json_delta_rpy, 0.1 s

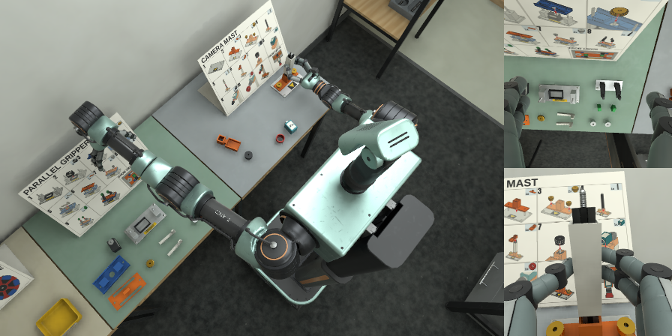R 561 -461 135, 100 -2 0, -2 -100 0, 22, tips 0 -20 145, 12 18 146, -12 18 146. L 694 318 306, 0 0 -100, 0 -100 0, 126, tips 0 75 145, 12 -74 147, -12 -74 147. Base. Camera 75 364 1434, 21 -26 -94, -73 -68 3

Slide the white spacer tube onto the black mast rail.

{"right": {"position": {"x": 0.3, "y": 0.1, "z": -4.9}, "grip": 0.05}}
